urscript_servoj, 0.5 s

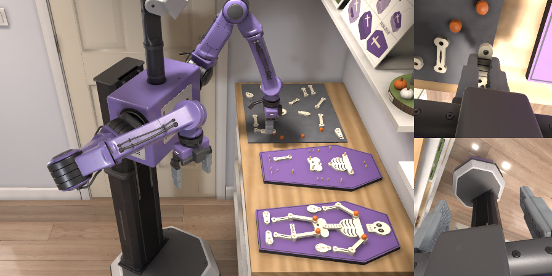R joints 154 73 58 129 76 128 -149, 342 -268 286, 0 0 -100, -38 -93 0, 94. L joints 159 11 -20 135 -2 -25 19, 341 356 62, 1 1 -100, 46 -89 0, 16. Torso joints 740. Base. Camera 866 -1117 1146, -39 71 -59, 88 48 -1
servoj([2.6848, 1.2656, 1.0045, 2.2437, 1.3240, 2.2348, -2.6058]) # right
rq_move(0) # right
servoj([2.7787, 0.1947, -0.3448, 2.3602, -0.0380, -0.4307, 0.3370]) # left
rq_move(212) # left
set_torso([0.740])
set_base([0.000, 0.000, 0.0000])

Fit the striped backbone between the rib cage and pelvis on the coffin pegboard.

servoj([2.6865, 1.2678, 1.0047, 2.2454, 1.3233, 2.2362, -2.6063]) # right
servoj([2.5306, 0.1353, -0.1386, 1.8822, 0.1383, -0.7346, 0.5314]) # left
rq_move(254) # left
set_base([0.000, 0.000, -0.0003])
